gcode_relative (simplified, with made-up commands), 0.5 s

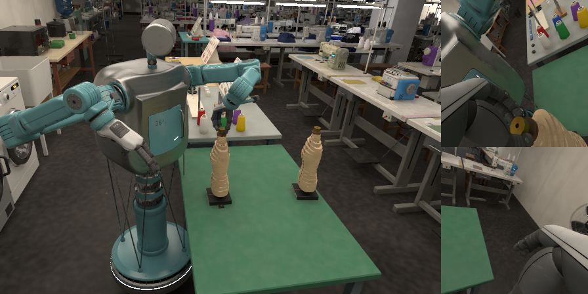R 418 -401 422, 0 31 -95, 100 0 0, 96, tips 15 -11 123, 21 103 125, 4 104 125. L 371 78 345, 0 0 -100, 96 -27 0, 27, tips 18 -26 124, 23 -67 125, 7 -68 124. Base. Camera 1009 -907 866, -48 75 -46, 83 56 4

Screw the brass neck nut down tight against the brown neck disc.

T2 G91 G1 X0.1 Y-0.2 Z-0.4 A0.1 B-0.2 C47.0 S36.4
T2 M100 (thumb) -1.5 2.2 0.0
T2 M100 (index) 0.0 -3.2 0.5
T2 M100 (middle) 0.0 -2.4 0.5
